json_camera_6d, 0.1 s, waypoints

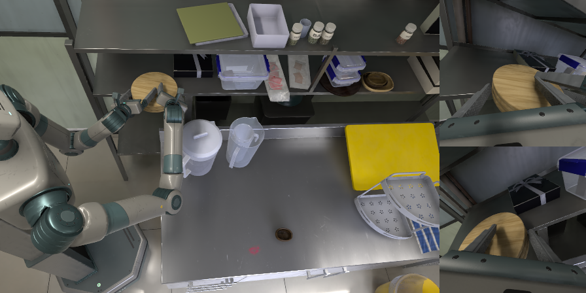R -232 -260 1429, -19 -53 83, 80 40 44, 91. L -359 -254 1410, 25 -60 76, 95 0 -31, 123. Camera 1523, 11 -48 -87
{"right": {"position": [-0.232, -0.260, 1.429], "rotation": [0.563, -0.749, -0.349, 0.804, 0.400, 0.439], "gripper": 0.091}, "left": {"position": [-0.359, -0.254, 1.410], "rotation": [-0.191, -0.798, -0.572, 0.949, -0.001, -0.315], "gripper": 0.123}}

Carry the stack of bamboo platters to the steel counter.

{"right": {"position": [-0.213, -0.171, 1.364], "rotation": [0.689, -0.621, -0.373, 0.723, 0.562, 0.402], "gripper": 0.087}, "left": {"position": [-0.309, -0.181, 1.356], "rotation": [-0.100, -0.846, -0.523, 0.847, 0.204, -0.492], "gripper": 0.118}}
